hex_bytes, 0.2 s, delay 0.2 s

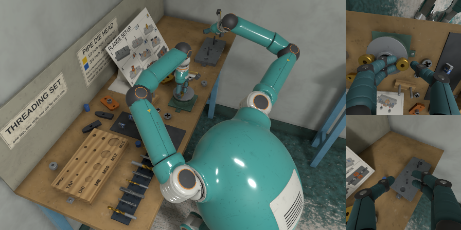R 208 772 1295, -19 64 74, 97 -1 25, 37, tips 0 -27 145, 12 26 146, -12 26 146. L 40 886 946, -1 100 0, -32 0 -95, 29, tips 0 24 146, 12 -22 146, -12 -23 146. Base. Camera 980, 0 74 67, 100 0 0

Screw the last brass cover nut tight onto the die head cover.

800800800800800800B4D8008008008008008008008008007F67FD80080180184EDE68007EF7FA800826800800825801800800800
